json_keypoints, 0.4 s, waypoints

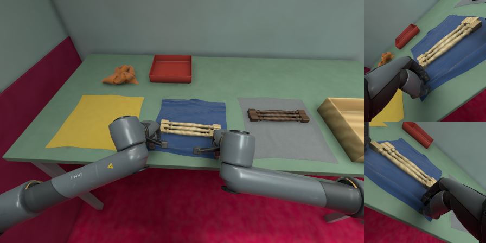R 442 -119 17, -1 1 -100, 99 -13 -1, 8, tips 16 34 124, 25 58 125, 6 57 125, -13 56 121. L 477 103 16, -1 -1 -100, -99 13 1, 8, tips 16 -33 124, 25 -59 124, 6 -57 125, -13 -55 121. Base. Head 0 49. Camera 126 0 536, 66 0 -75, 0 -100 0
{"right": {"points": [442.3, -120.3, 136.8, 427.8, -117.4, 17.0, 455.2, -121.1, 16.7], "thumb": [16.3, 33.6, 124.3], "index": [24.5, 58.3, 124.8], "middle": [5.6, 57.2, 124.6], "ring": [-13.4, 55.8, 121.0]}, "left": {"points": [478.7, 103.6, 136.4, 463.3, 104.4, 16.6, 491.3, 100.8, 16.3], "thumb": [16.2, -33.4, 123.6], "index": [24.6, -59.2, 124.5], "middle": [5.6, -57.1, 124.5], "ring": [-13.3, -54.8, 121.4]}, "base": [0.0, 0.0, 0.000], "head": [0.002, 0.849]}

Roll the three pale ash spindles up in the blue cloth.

{"right": {"points": [444.4, -121.0, 133.4, 434.9, -119.4, 13.4, 454.7, -122.1, 13.5], "thumb": [16.4, 42.5, 124.1], "index": [23.2, 48.9, 124.9], "middle": [5.6, 49.1, 124.7], "ring": [-13.1, 47.8, 121.1]}, "left": {"points": [481.4, 104.2, 132.3, 470.4, 104.0, 12.4, 490.2, 101.4, 12.3], "thumb": [16.6, -40.9, 123.7], "index": [24.4, -51.8, 124.5], "middle": [5.6, -49.0, 124.6], "ring": [-13.1, -47.8, 120.5]}, "base": [0.0, 0.0, 0.001], "head": [0.003, 0.848]}
